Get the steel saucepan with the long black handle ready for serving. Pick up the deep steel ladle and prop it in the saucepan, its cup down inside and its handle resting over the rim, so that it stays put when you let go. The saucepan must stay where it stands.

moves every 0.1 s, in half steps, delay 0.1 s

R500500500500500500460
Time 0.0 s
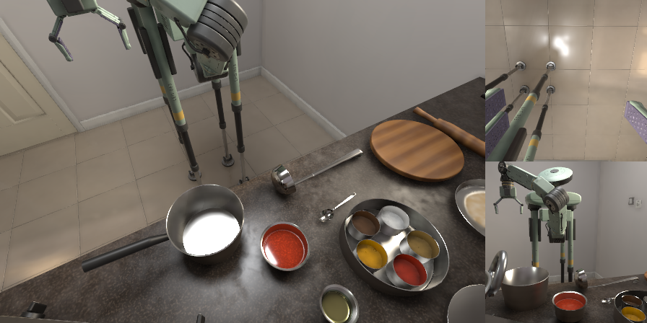C550 R408562394500600500411500454120e485545373

R520500494500492500460
R552502487500482500460e558502517
R586504480498472500460e597502536
R611506476498464498460e619502557
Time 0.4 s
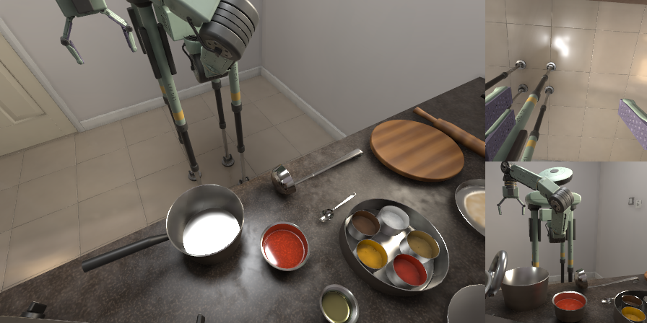C550 R418563391499600499417499444102e496546377

R623508473498460498460e630504577
R631510471500458498460e628506597
R635510469500458498466e620506613
R633512469500458496500e603506622
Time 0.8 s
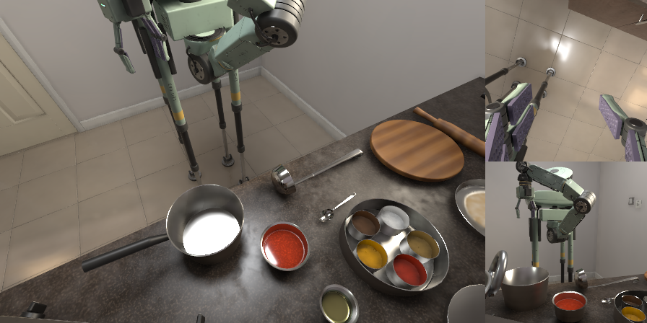C550 R445565385500600499438499422065e523548397

R629514469498460496500e583506622
R629516471498462496500e565510619
R635518469500462496500e554512615
R633520469500462496500e540514601
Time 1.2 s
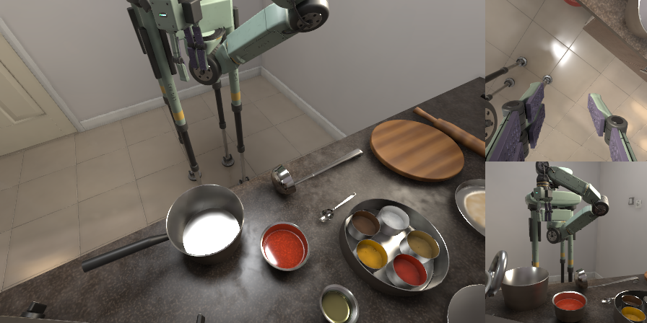C550 R473568379502600499463500407050e539550422

R629522469500464496500e530514587
R627526471500464496500e522518572
R629532469498466496500e521524558
R627534469498466496500e519526544
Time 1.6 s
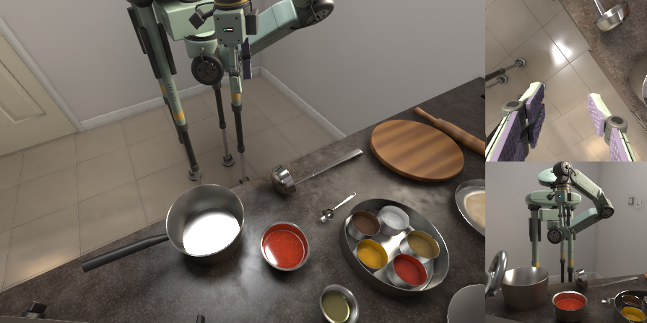C550 R500574372504600500488500401050e544555438

R627540469500466496500e507508548
R627546469500468496500e501502544
R623552471498470496500e505512528
R619558471498470498500
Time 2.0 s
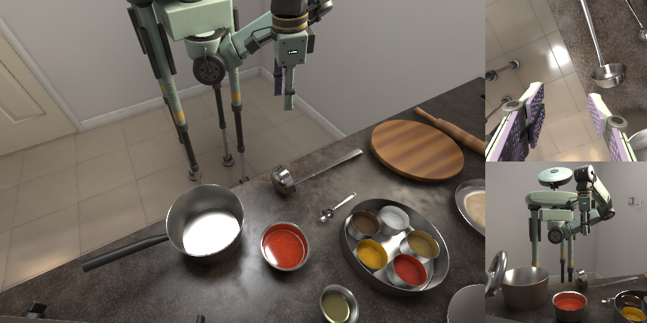C550 R527583366505600501512500401050e546557446

R613566470500470496500
R609578472500472496500
R593584476500476496500
R576586480500478498500
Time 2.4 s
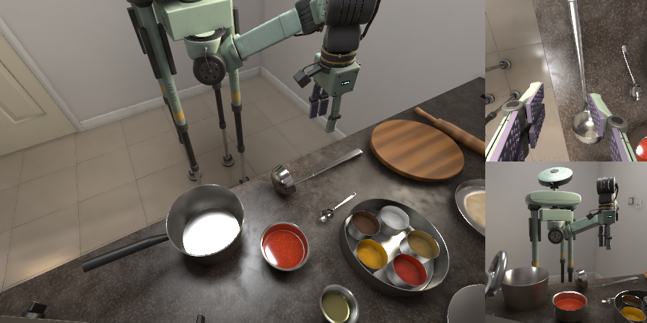C550 R549599362506600503532501405050e550565446

R554578483498482496500
R534566487498486496500
R518544492500490498500
R508522496
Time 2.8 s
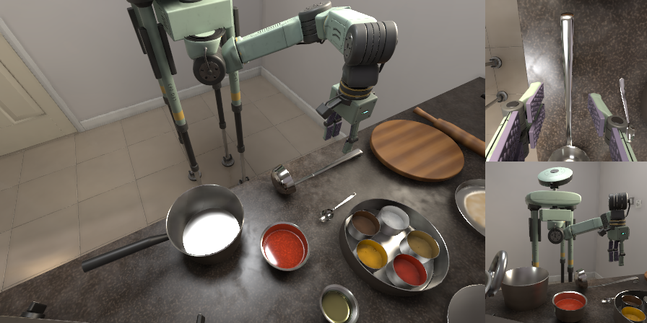C550 R558612359506600503542501409050e552571445

hold
hold
R498506498498500500486
R498532498
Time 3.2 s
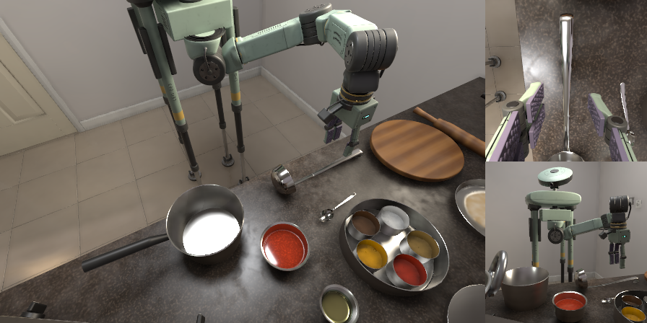C550 R558613359506600503543500410049e552572446

R498562500500500500500
R498578500
R500576500
R500562500
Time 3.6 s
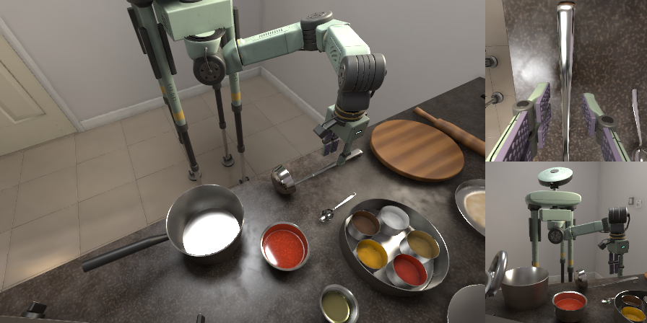C550 R558628359506600503543500410036e554579447

R500544500
R500524500
hold
R500500502
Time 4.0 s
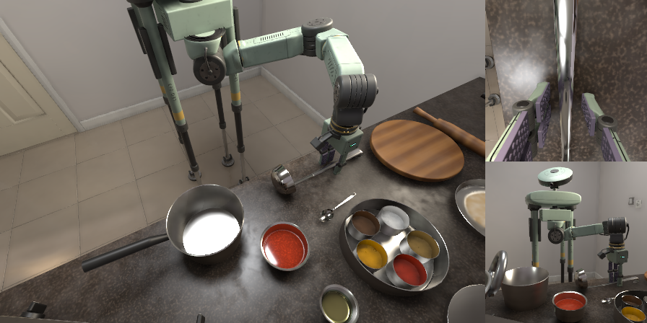C550 R557634359506600503543500410036e554582447

R500500502500500500464
R500500500
hold
hold
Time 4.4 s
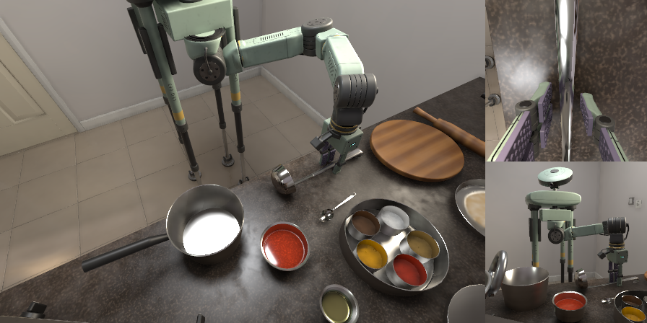C550 R557634359506600503543500410025e554582447

hold
hold
hold
hold
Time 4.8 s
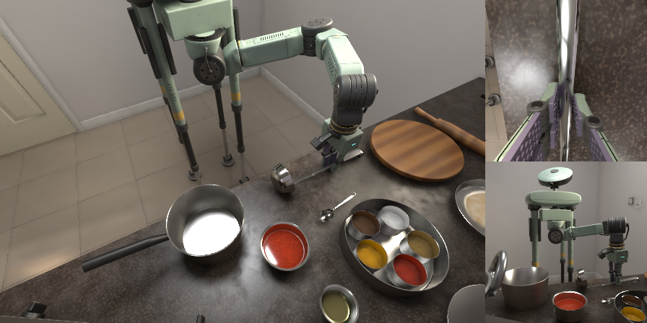C550 R557634359506600503543500410015e554582447

hold
hold
R498472500500500498500
R496440496502502496500
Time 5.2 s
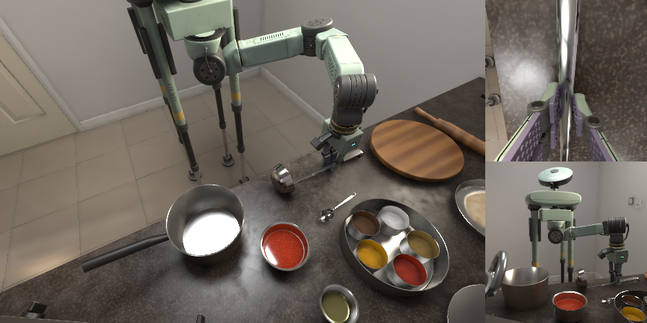C550 R557632359507600503543500410014e554581447

R492408482504508492500
R489392466506516486500
R481388444508526478500
R476396425509536474500
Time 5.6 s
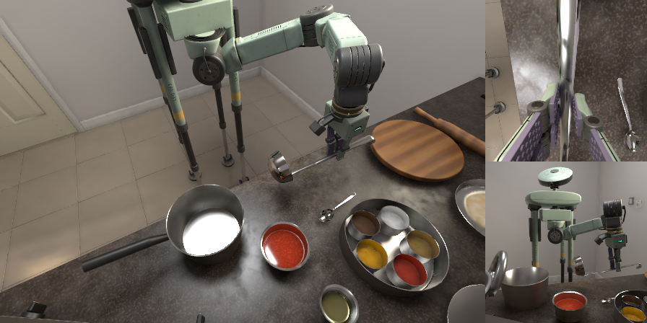C550 R555611352518598506532500405014e550567437

R468408411505544472500
R460422407503546474500
R454436413500542478500
R454450421498538480500
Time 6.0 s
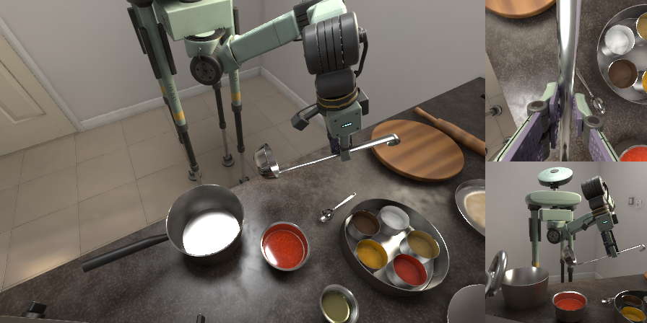C550 R547594333537593501501501400014e542556420

R457460433496534484500
R465472449496526488500
R481486474498514494500
hold
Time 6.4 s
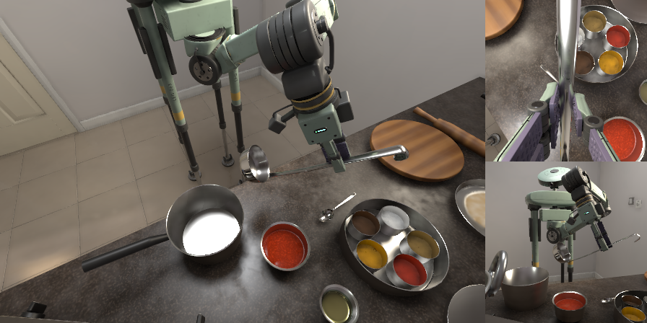C550 R540587322546588491482500402014e537553412

hold
R500500502
R496498498
R482488484500506498500
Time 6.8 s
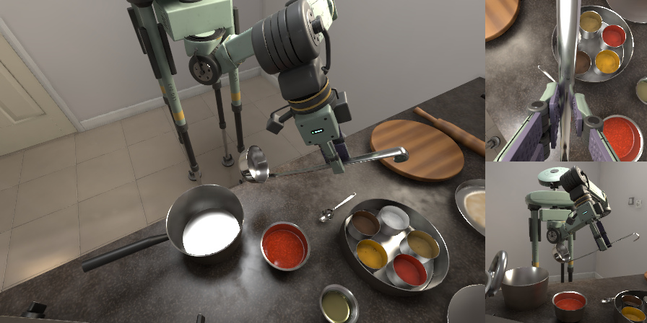C550 R539587322546589491482500402014e537553412

R463478465498514494500
R437468447494522486500e475496455
R421464434492528482500e471506441
R404466426490532480500e463502439
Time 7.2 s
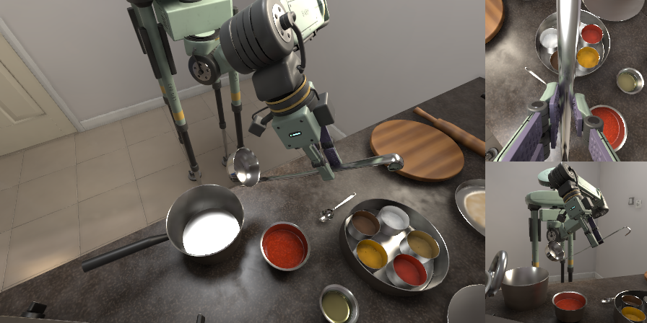C550 R528581312552584481467499406014e532552403

R400474426488534480500e463506441
R395484430486536482500e469516443
R399498434486538484500e473516453
R405524440488538488500e481518464
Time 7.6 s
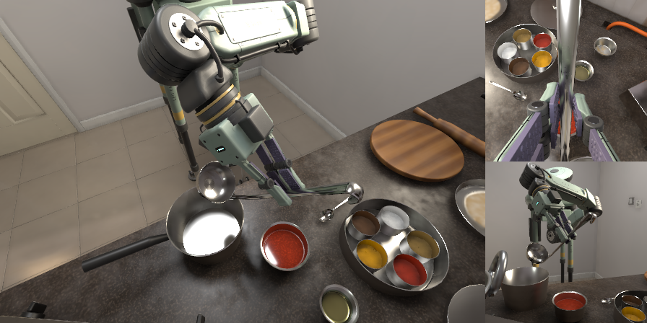C550 R506578297556573461444498417014e524554392

R421546452494536492500e495538466
R447566473498526498500e511560470
R468576487498514502500e516558480
R484572500e514540490
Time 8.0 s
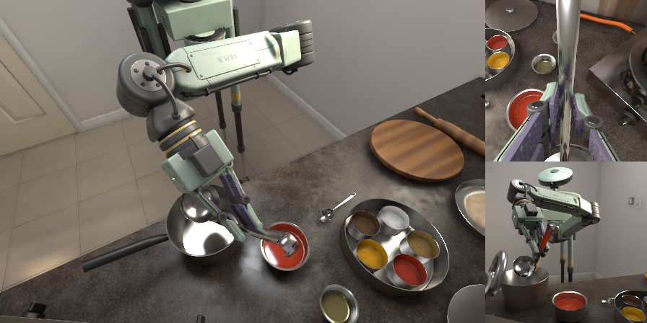C550 R494591290550569448430497429014e525564386

R490564506
R494554508502500500500
R496544508
R496532506
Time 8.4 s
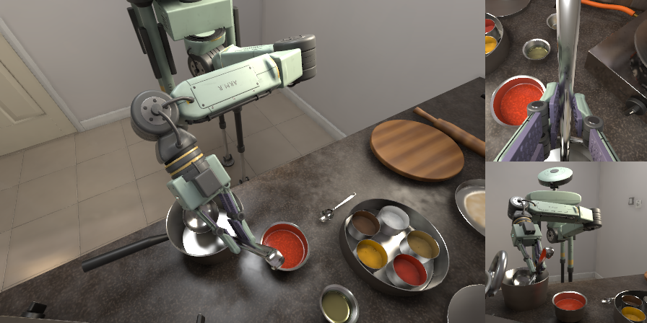C550 R492602291550569448429498429014e527569385

R498524504
R500512502
R500504502
hold
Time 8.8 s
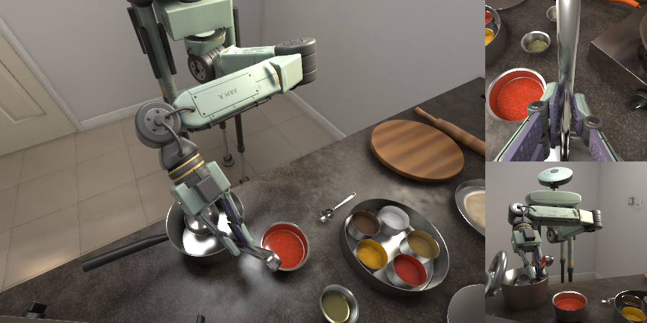C550 R492606292550569448429498429014e527570385

hold
R500500500500500500523
hold
hold
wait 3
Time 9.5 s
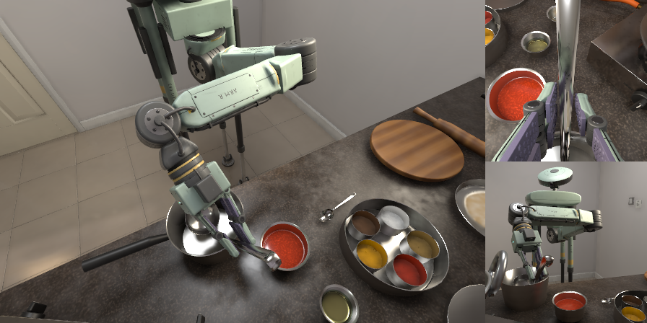C550 R492606292550569448429498429028e527570385

hold
hold
R494490506500500500540
R486474516500500500540
